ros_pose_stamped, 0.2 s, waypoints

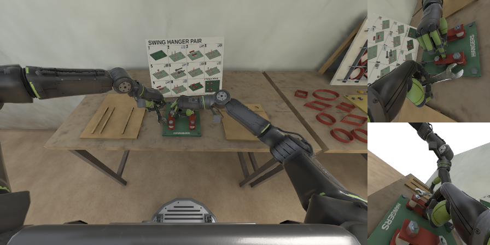R 491 44 43, 2 62 -79, 1 79 62, 0, tips 21 44 80, 17 51 125, 6 44 75, -10 40 66, -22 38 60. L 530 133 44, 9 11 -99, -59 81 3, 4, tips 14 -33 107, 19 -58 108, 7 -45 62, -10 -43 56, -22 -42 51. Base. Head 0 50. Camera 98 -1 463, 64 0 -77, 0 -100 0
right_pose: {position: {x: 0.4912, y: 0.0444, z: 0.0431}, orientation: {x: 0.006, y: 0.945, z: 0.326, w: 0.008}}
right_gripper: {position: 0.0000}
right_thumb: {thumb_x: 0.0208, thumb_y: 0.0438, thumb_z: 0.0803}
right_index: {index_x: 0.0169, index_y: 0.0510, index_z: 0.1254}
right_middle: {middle_x: 0.0063, middle_y: 0.0435, middle_z: 0.0747}
right_ring: {ring_x: -0.0099, ring_y: 0.0402, ring_z: 0.0660}
right_little: {little_x: -0.0223, little_y: 0.0383, little_z: 0.0600}
left_pose: {position: {x: 0.5297, y: 0.1328, z: 0.0437}, orientation: {x: -0.309, y: 0.949, z: 0.037, w: 0.058}}
left_gripper: {position: 0.0035}
left_thumb: {thumb_x: 0.0140, thumb_y: -0.0333, thumb_z: 0.1066}
left_index: {index_x: 0.0187, index_y: -0.0585, index_z: 0.1079}
left_middle: {middle_x: 0.0065, middle_y: -0.0452, middle_z: 0.0623}
left_ring: {ring_x: -0.0098, ring_y: -0.0435, ring_z: 0.0557}
left_little: {little_x: -0.0218, little_y: -0.0418, little_z: 0.0505}
base: {forward: 0.0000, left: 0.0000, turn_left: 0.000}
head: {pan: -0.001, tilt: 0.871}

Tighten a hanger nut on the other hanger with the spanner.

right_pose: {position: {x: 0.4909, y: 0.0458, z: 0.0326}, orientation: {x: 0.006, y: 0.947, z: 0.320, w: 0.007}}
right_thumb: {thumb_x: 0.0208, thumb_y: 0.0439, thumb_z: 0.0802}
right_index: {index_x: 0.0158, index_y: 0.0510, index_z: 0.1244}
right_middle: {middle_x: 0.0062, middle_y: 0.0430, middle_z: 0.0751}
right_ring: {ring_x: -0.0100, ring_y: 0.0402, ring_z: 0.0658}
right_little: {little_x: -0.0223, little_y: 0.0383, little_z: 0.0599}
left_pose: {position: {x: 0.5297, y: 0.1347, z: 0.0466}, orientation: {x: -0.309, y: 0.949, z: 0.037, w: 0.058}}
left_gripper: {position: 0.0000}
left_thumb: {thumb_x: 0.0199, thumb_y: -0.0555, thumb_z: 0.0925}
left_index: {index_x: 0.0234, index_y: -0.0351, index_z: 0.0912}
left_middle: {middle_x: 0.0066, middle_y: -0.0444, middle_z: 0.0628}
left_ring: {ring_x: -0.0099, ring_y: -0.0432, ring_z: 0.0562}
left_little: {little_x: -0.0221, little_y: -0.0418, little_z: 0.0505}
